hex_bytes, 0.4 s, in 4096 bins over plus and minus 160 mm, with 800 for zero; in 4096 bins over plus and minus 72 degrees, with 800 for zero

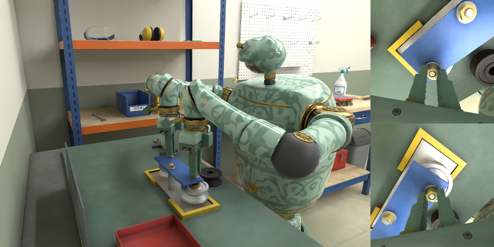R -49 326 867, 2 100 0, 26 0 97, 16. L 28 327 715, 0 100 0, 43 0 90, 16. Base. Camera 446, 0 26 97, 100 0 0

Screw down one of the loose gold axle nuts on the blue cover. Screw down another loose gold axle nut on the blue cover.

8077FA7FF8068033D9BBB7FA7F480D8007FB3D6BBB800800800
